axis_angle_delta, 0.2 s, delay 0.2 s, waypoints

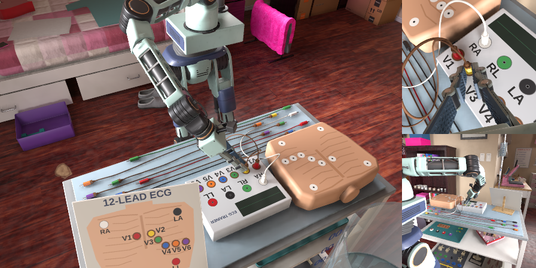R 612 -141 89, 28 55 -78, 91 -42 2, 13. Base. Camera 1157 -542 860, -65 31 -69, 43 90 0

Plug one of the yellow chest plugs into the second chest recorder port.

position: 0.1 0.1 0.2; rotation: 0.95 0.13 0.30 0.2; gripper: 2.1
base: 0.0 0.0 0.0
